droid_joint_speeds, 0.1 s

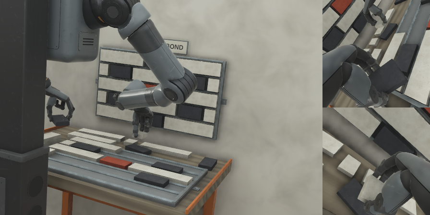R joints 21 41 -62 101 1 -61 76, 520 -125 73, -1 0 -100, 100 -5 -1, 49, tips 17 12 124, 26 77 125, 6 77 125, -14 43 56. L joints 14 81 -79 132 -18 -30 71, 334 153 122, 6 -2 -100, -76 64 -6, 48, tips 17 -14 123, 26 -79 125, 6 -79 125, -14 -43 56. Torso joints 824. Base. Camera -890 -742 489, 92 35 -19, 37 -92 10

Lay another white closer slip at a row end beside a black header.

[-0.51, 0.80, 0.21, 0.61, 0.07, 0.31, -0.02, 0.65, 0.000, 0.000, 0.000, 0.000, 0.000, 0.000, 0.000, 0.000, 0.000, 0.000, 0.000, 0.000, -0.54, -0.70, -0.04, 0.03, -0.67, -1.07, 0.46, 0.65, 0.000, 0.000, 0.000, 0.000, 0.000, 0.000, 0.000, 0.000, 0.000, 0.000, 0.000, 0.000, 0.001, 0.000, 0.000, 0.00]
